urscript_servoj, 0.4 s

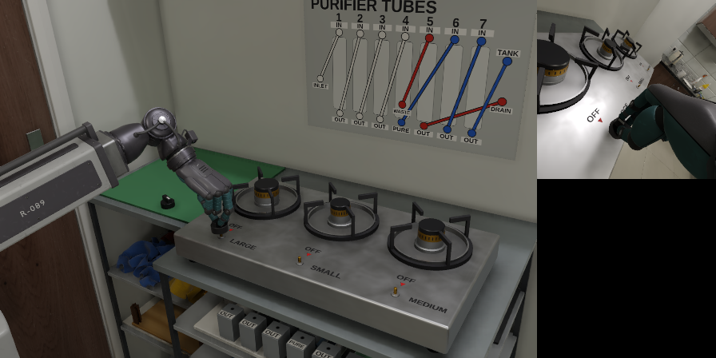R joints 16 101 12 -35 -85 65, 541 -248 128, 0 -3 -100, 11 -99 3, 7, tips 15 36 121, 23 59 122, 5 57 122, -8 29 64, -17 31 56. Torso joints 578. Base. Camera -216 -939 706, 73 53 -44, 56 -82 -7
servoj([0.2802, 1.7671, 0.012, -0.6195, -1.4885, 1.1431])
rq_move(236)
set_thumb([0.015, 0.036, 0.121])
set_index([0.023, 0.059, 0.122])
set_middle([0.005, 0.057, 0.122])
set_ring([-0.008, 0.029, 0.064])
set_little([-0.017, 0.031, 0.056])
set_torso([0.578])
set_base([0.000, 0.000, 0.0000])

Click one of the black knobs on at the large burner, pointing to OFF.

servoj([0.2836, 1.7520, 0.010, -0.6187, -1.4735, 1.1490])
rq_move(255)
set_thumb([0.016, 0.055, 0.113])
set_index([0.022, 0.052, 0.120])
set_middle([0.005, 0.046, 0.116])
set_ring([-0.009, 0.029, 0.063])
set_little([-0.016, 0.031, 0.057])
set_base([0.000, 0.000, -0.0001])
